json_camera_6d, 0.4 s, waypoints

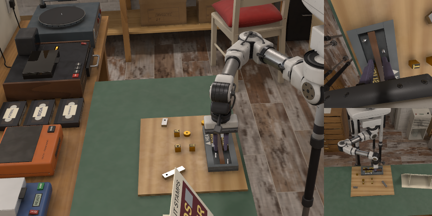R 205 135 1780, 6 84 54, -100 6 1, 22. Base. Camera 1150, -5 -83 -55
{"arm": {"position": [0.205, 0.135, 1.780], "rotation": [0.020, 0.545, -0.838, -0.998, 0.058, 0.014], "gripper": 0.022}, "base": [0.000, 0.000, 0.000]}

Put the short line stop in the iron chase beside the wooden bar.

{"arm": {"position": [0.189, 0.110, 1.783], "rotation": [-0.225, 0.542, -0.810, -0.973, -0.078, 0.218], "gripper": 0.032}, "base": [0.000, 0.000, 0.000]}
